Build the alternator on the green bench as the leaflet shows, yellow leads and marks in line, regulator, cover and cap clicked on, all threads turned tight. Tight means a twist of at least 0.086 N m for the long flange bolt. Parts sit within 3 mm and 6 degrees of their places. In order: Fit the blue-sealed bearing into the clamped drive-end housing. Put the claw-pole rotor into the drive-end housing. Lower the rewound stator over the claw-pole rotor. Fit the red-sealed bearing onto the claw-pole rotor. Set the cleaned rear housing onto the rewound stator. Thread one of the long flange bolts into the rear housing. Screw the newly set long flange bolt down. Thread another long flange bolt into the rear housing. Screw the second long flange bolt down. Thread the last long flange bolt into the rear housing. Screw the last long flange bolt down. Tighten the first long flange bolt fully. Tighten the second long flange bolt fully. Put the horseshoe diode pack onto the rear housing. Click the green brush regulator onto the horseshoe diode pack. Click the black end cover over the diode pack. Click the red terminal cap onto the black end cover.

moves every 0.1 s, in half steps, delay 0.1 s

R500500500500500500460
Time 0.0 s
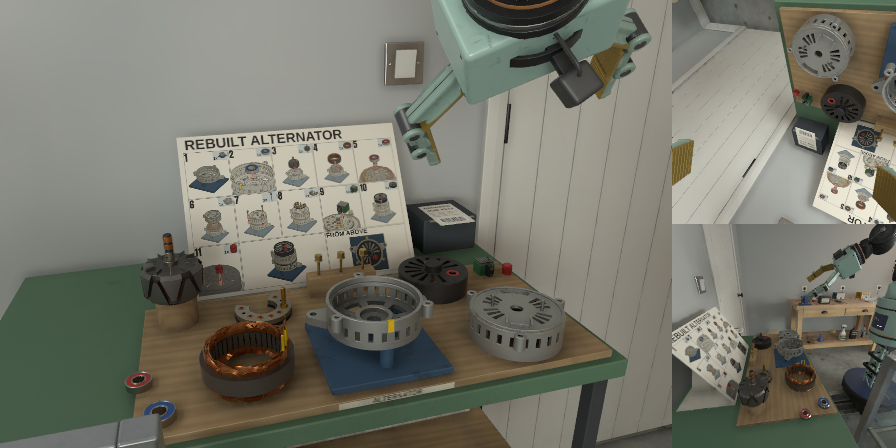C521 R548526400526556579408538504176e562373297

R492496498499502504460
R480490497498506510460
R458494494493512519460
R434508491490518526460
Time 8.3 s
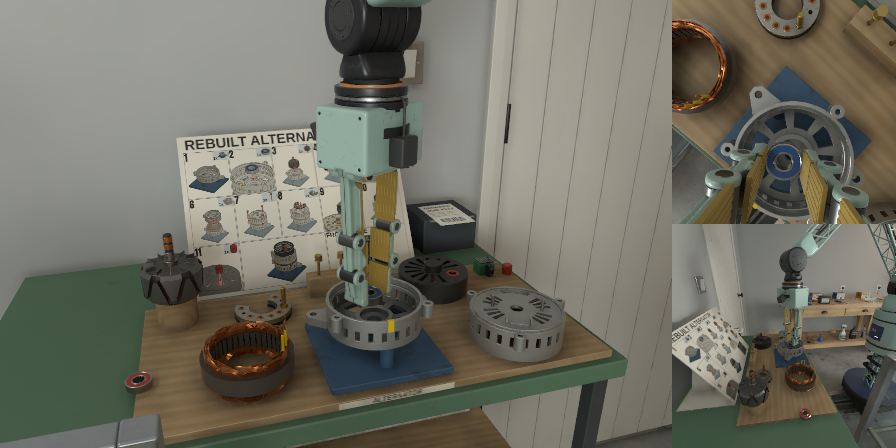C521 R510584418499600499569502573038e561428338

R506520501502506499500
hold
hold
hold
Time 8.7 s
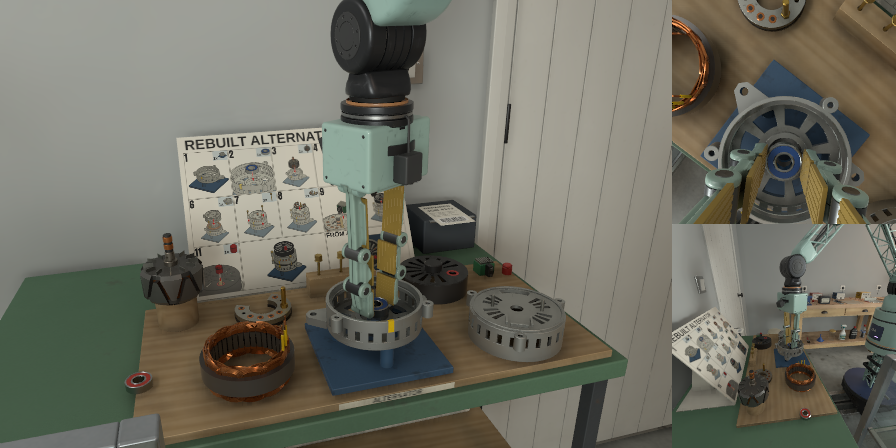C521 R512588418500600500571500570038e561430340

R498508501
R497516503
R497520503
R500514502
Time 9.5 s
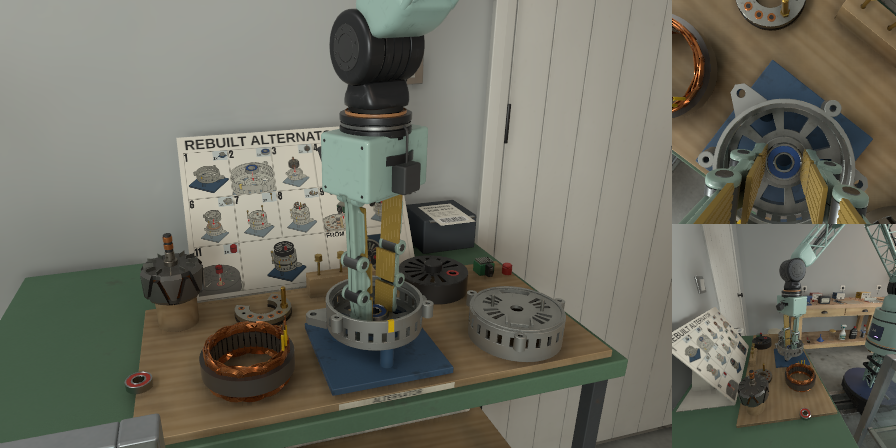C521 R511591419500600500571500570038e560432341

hold
hold
R500504500
hold
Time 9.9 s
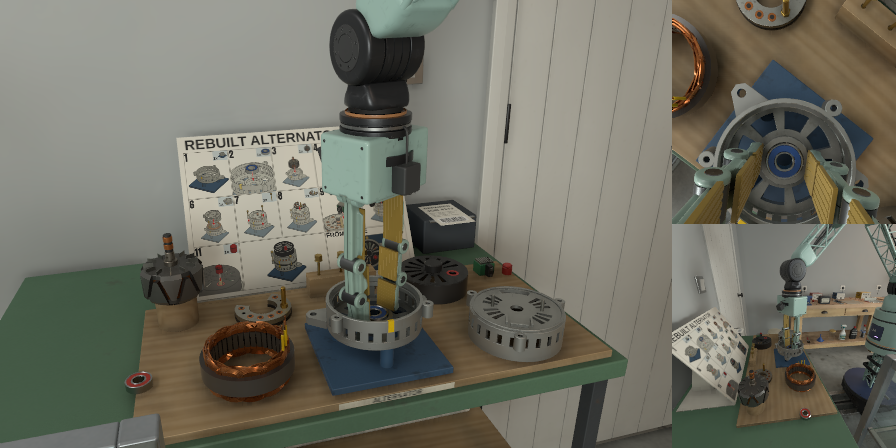C521 R511591419500600500571500570051e560432341

hold
R500490500500500500528
R496472501502500500500
R483448504505500505500
R467432511508500508500
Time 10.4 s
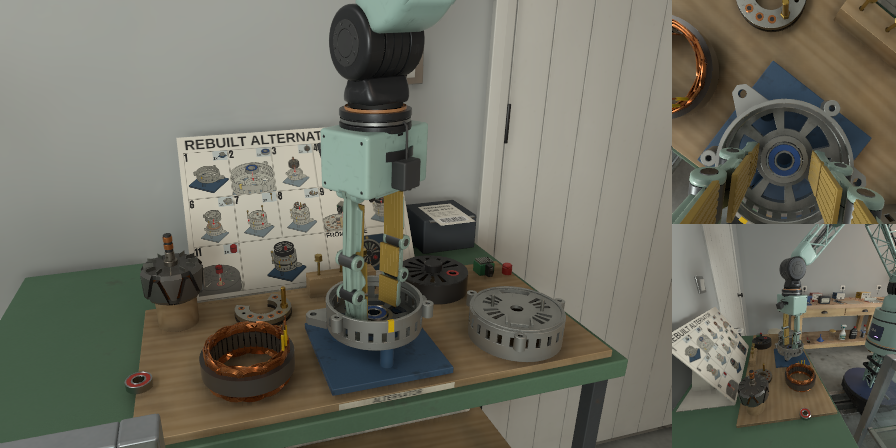C521 R511589419500600501571500570063e561431340

R447432516510500511500
R427440522510500511500
R416452525512500511500
R412460526511500513500
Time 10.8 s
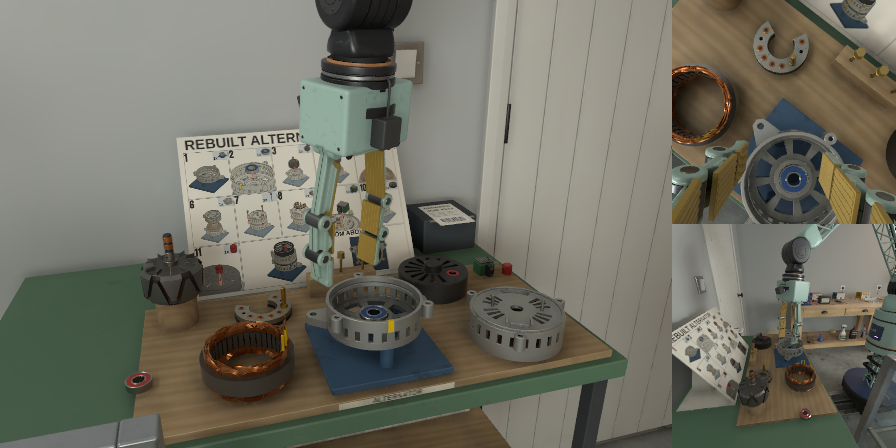C521 R500574422493599508571500570079e560425334

R408464525511498513500
R407472529513498513500
R403476528513500513500
R403478528515500516500
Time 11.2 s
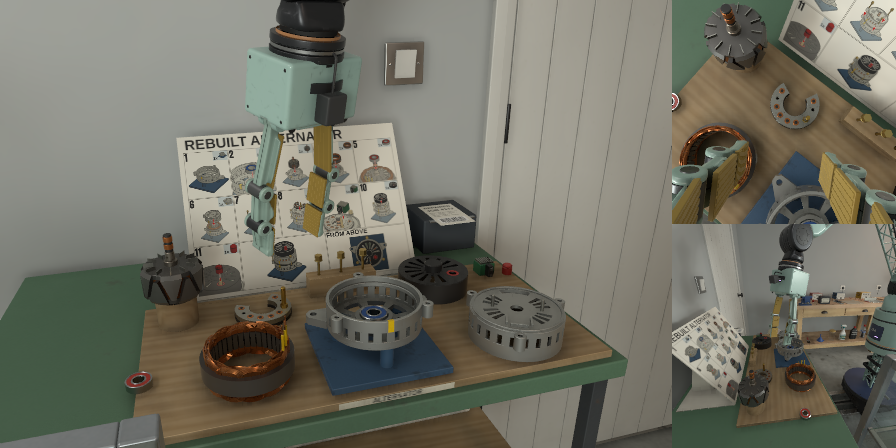C521 R480566428485598515571500571079e554427332

R402482530515500516500
R402486530515500516500
R402490530515500516500
R405492527515500516500
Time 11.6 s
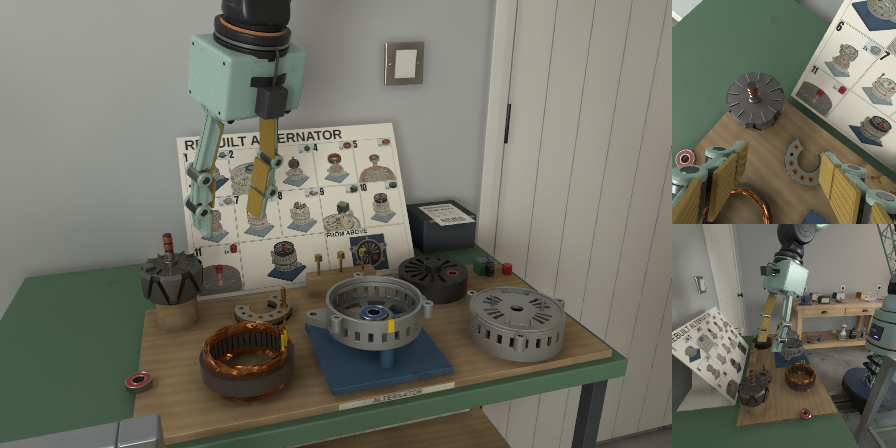C521 R459562435477594524571500570079e546433332

R414496525513500513500
R427500522511500513500
R447504516510498511500
R464506512508498508500
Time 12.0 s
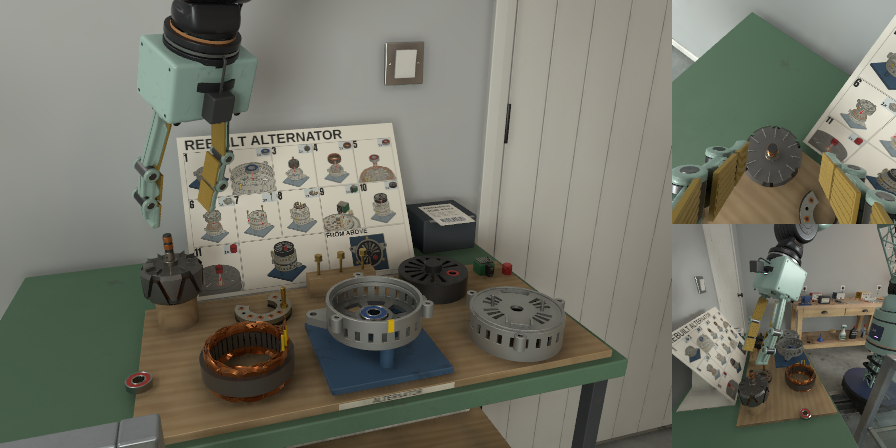C521 R440561440470590530571500570079e539441332

R482506508
R495506503503500505500
hold
hold
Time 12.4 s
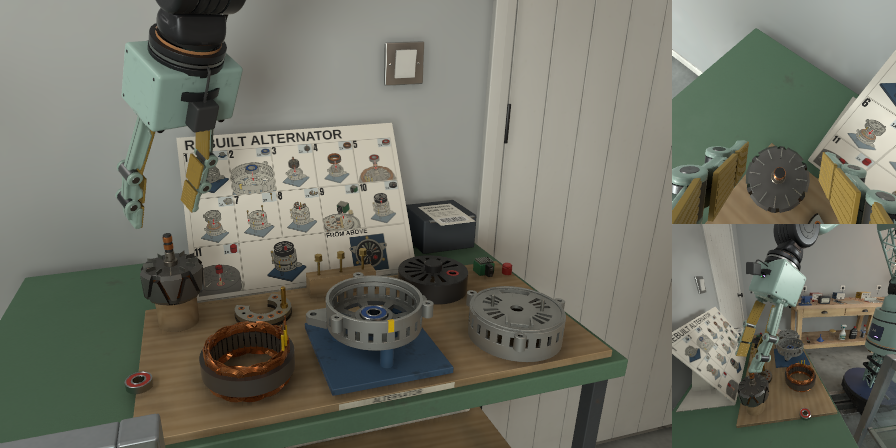C521 R435562442467588533571500571079e537443332

R500512500500502502540
R500528498
R499548498
R499562498502500500500
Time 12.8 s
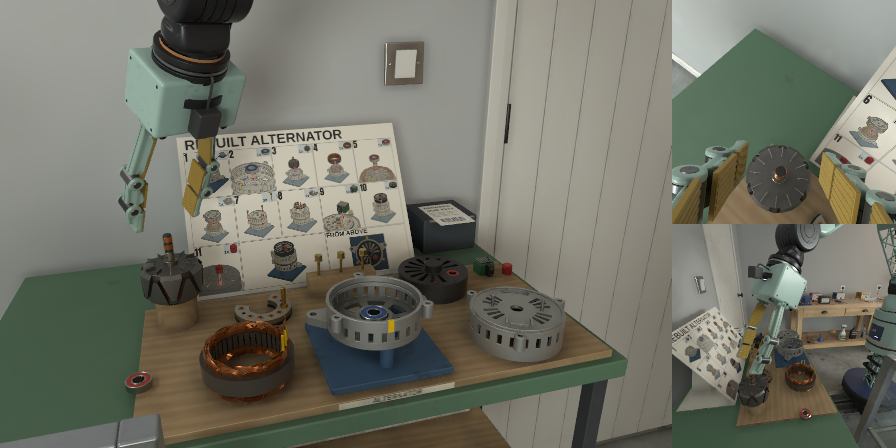C521 R435564441466588533571501570081e537444333

R500568500
R500566500
R500556500
R500546498
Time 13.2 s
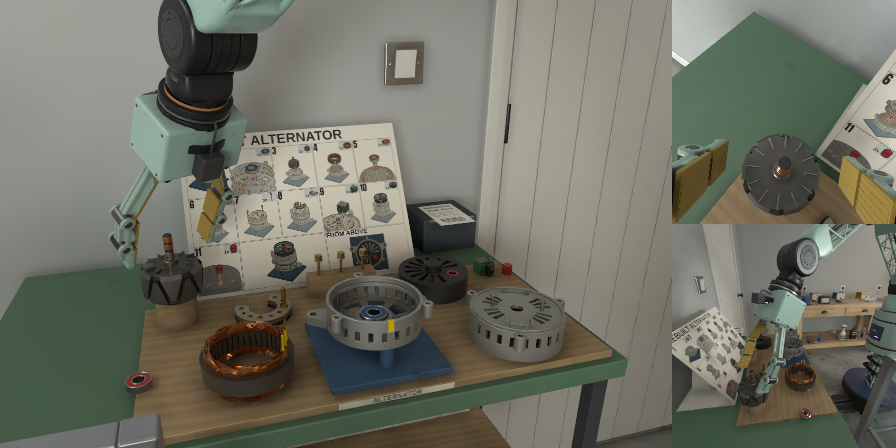C521 R435578441466588534571500570119e534450335

R502534499
R500526500
R500512500
hold
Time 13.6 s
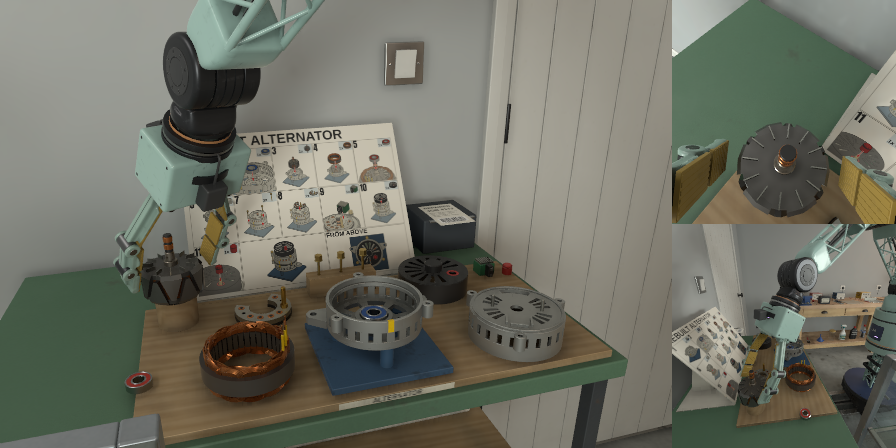C521 R435587441466588534571500570119e533454337

hold
hold
R500500500500500500460
R500500500500500500460
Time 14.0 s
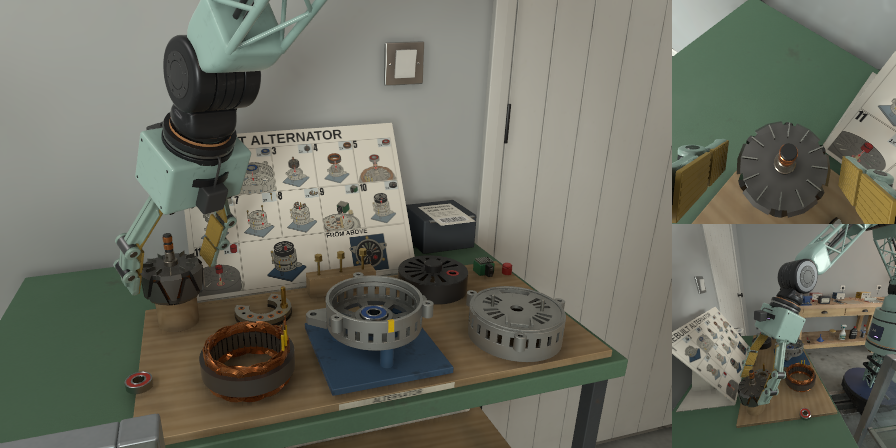C521 R435587441466588534571500570119e533454337

R500500500500500500460
R500500500500500500460
R500500500500500500460
R500500500500500500490
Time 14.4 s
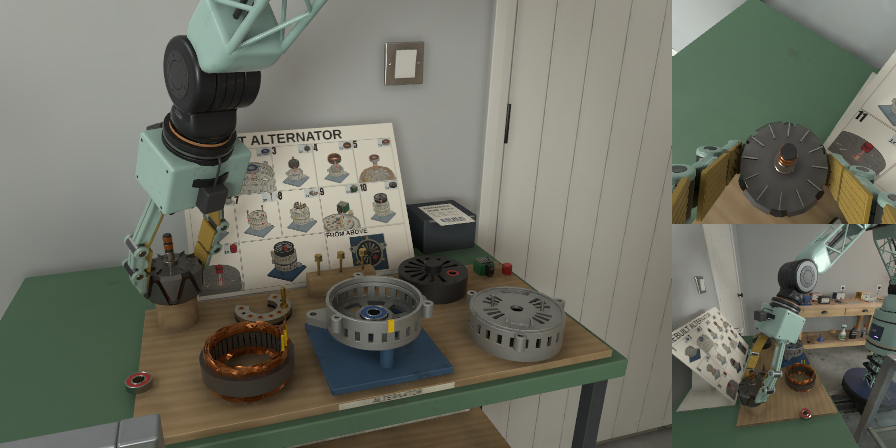C521 R435587441466588534571500570093e533454337

R500500500500500500490
R500500500500500500490
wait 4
R500484500
R500466500
R500440502
R502416500
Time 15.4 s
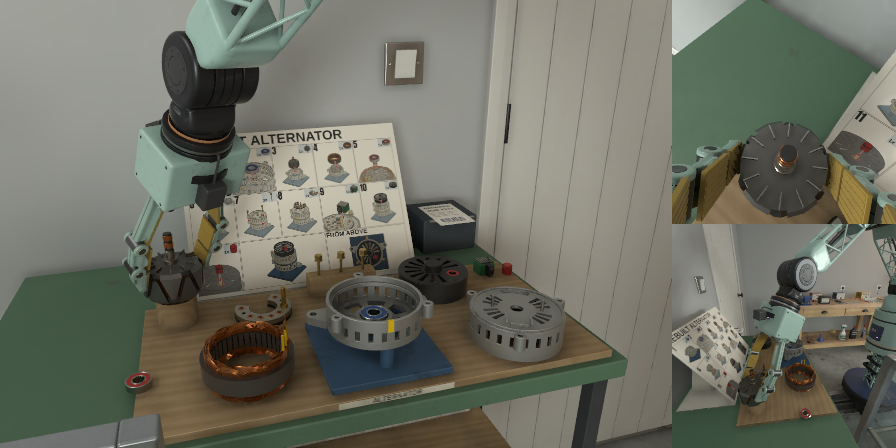C521 R435585441467588534571500570093e533454336

R520402492
R540412487501498502500
R571430480502494500500
R590450474498494500500
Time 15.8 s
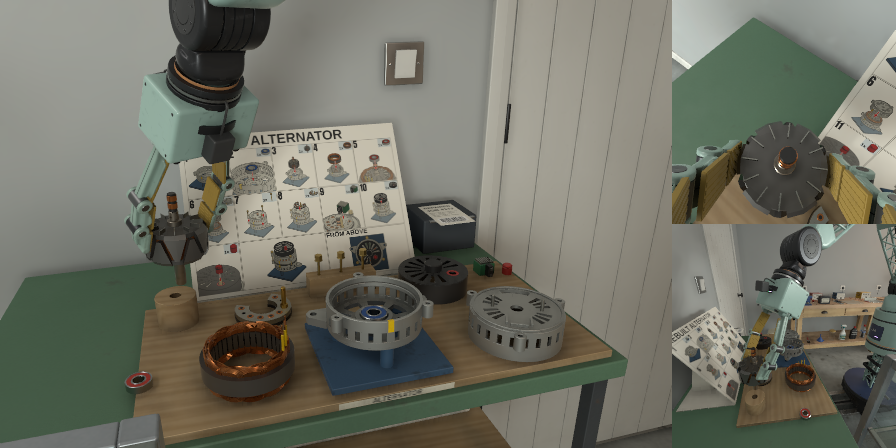C521 R441568439465587535570500571093e538442333

R600460470498494500500
R602462469497494497500
R600468468495494495500
R600474470497494497500
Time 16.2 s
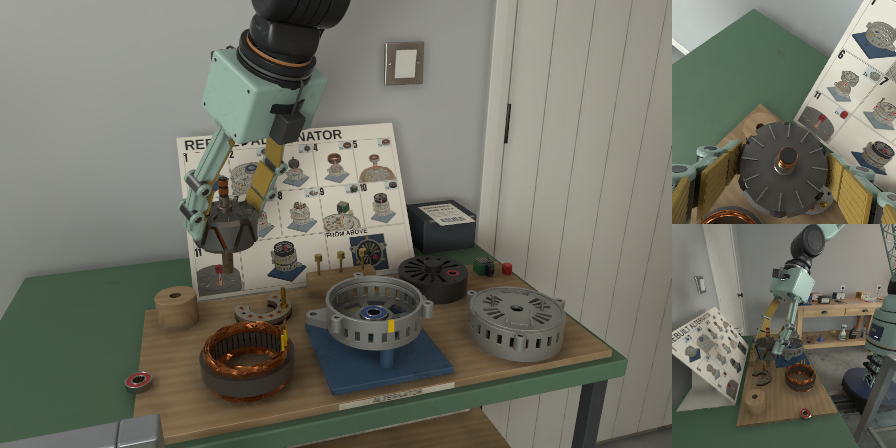C521 R462562433463587533567500574092e552425328

R600476468499494498500
R604480467499494498500
R602484467497494497500
R602490469497494497500
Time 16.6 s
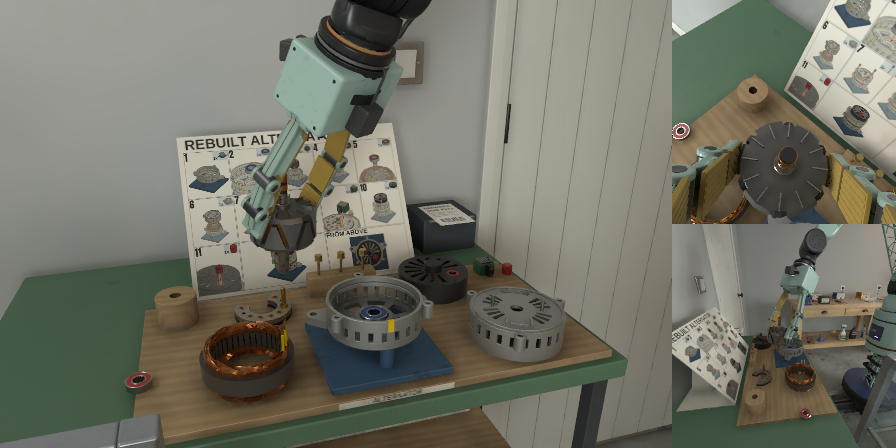C521 R484560427462587532564500577092e565412324

R602498469497494497500
R598506470497494497500
R585520473497494497500
R565528478
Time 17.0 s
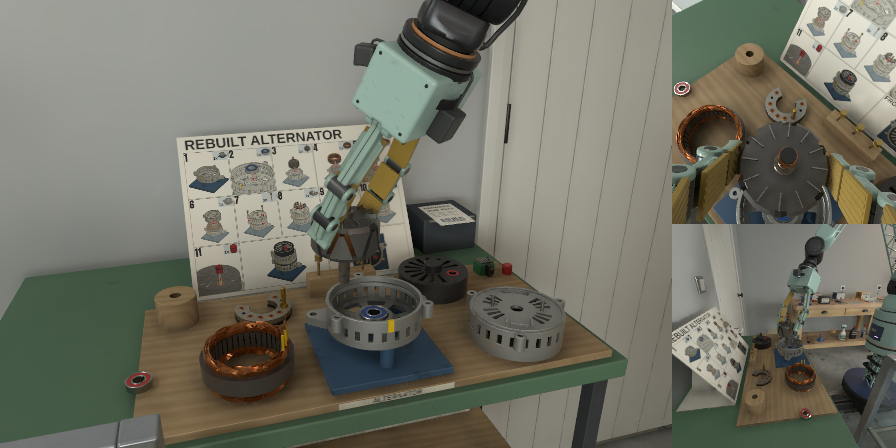C521 R505562421461587530560500580092e577405323

R541530485499496498500
R521526491
R510510494
hold
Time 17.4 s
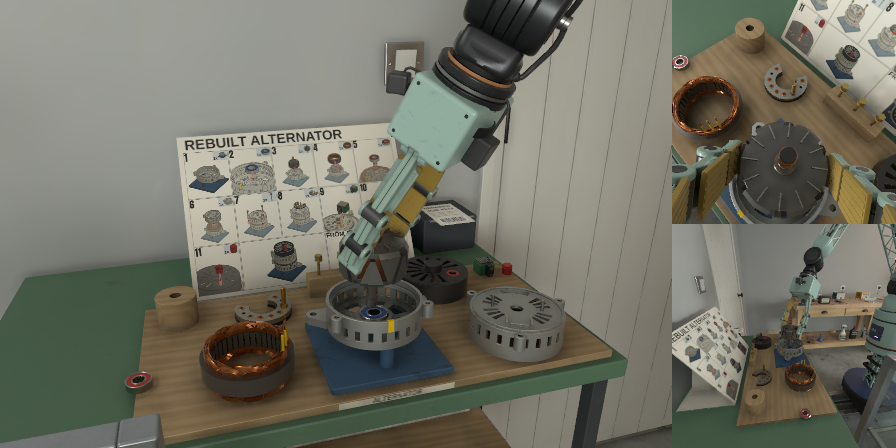C521 R512570418461588528558500581092e581406326

R503488497
hold
R502492499
R502500499498500500500
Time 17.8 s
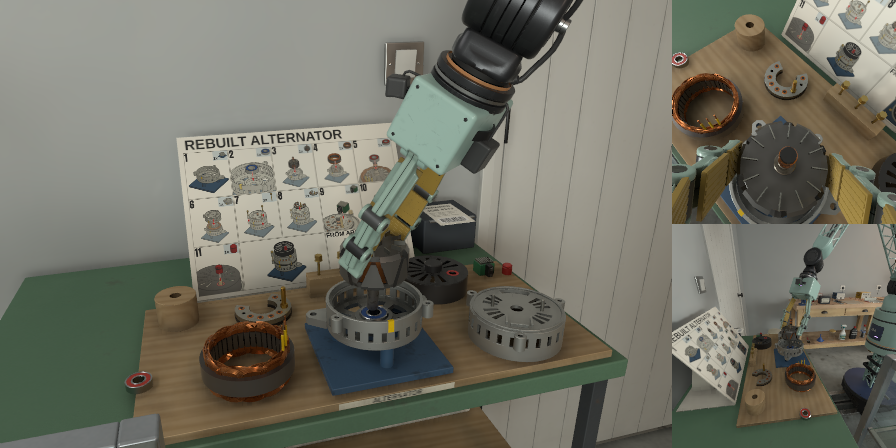C521 R512570418462588528558500581092e580406326

R500512498497500497500
R500526500
R500528500
R502526499
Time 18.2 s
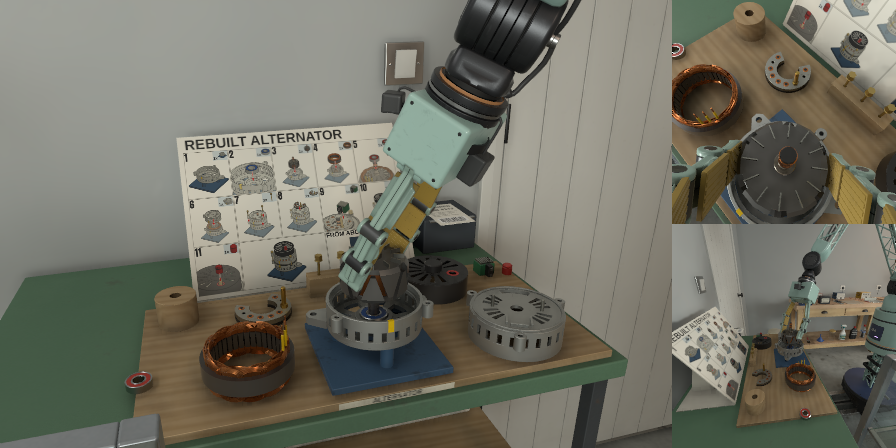C521 R512576418463589526558500581092e579409329

R505520497
R505514497
R503506497
R503500497
